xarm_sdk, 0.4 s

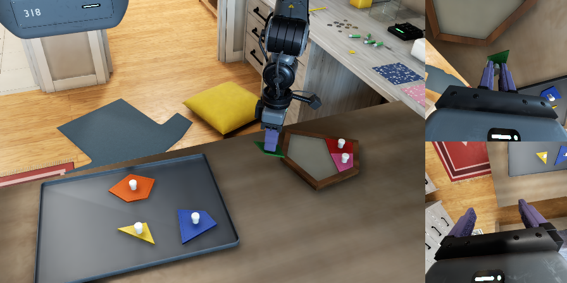R 589 -253 440, 0 0 -100, 0 100 0, 94. L 407 421 78, 0 0 -100, 80 -60 0, 16. Base. Camera 1081 21 717, -73 26 -64, 33 94 1
right.set_servo_cartesian([589.4, -253.3, 439.9, 180.0, 0.0, -180.0])
right.set_gripper_position(850)
left.set_servo_cartesian([406.8, 420.7, 78.4, -179.9, -0.1, 53.4])
left.set_gripper_position(146)
base.move(0.0, 0.0, 0.0)

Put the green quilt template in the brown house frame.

right.set_servo_cartesian([589.4, -253.3, 439.8, 180.0, 0.0, -180.0])
left.set_servo_cartesian([408.1, 476.9, 78.1, -179.9, 0.0, 24.7])
left.set_gripper_position(3)
base.move(0.0, 0.3, 0.0)
